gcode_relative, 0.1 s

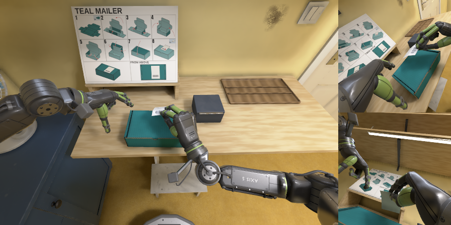R 440 16 1016, 77 57 -28, 34 0 94, 0, tips 16 41 123, 24 51 124, 6 52 125, -10 43 56, -22 42 50. L 438 174 1008, 5 -21 -98, -87 48 -15, 96, tips 15 13 123, 24 -105 124, 6 -107 125, -10 -40 66, -22 -40 59. Base. Head 0 49. Camera 100 2 1411, 66 0 -75, 0 -100 0

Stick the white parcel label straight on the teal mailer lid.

T1 G91 G1 X-0.8 Y1.0 Z-0.6
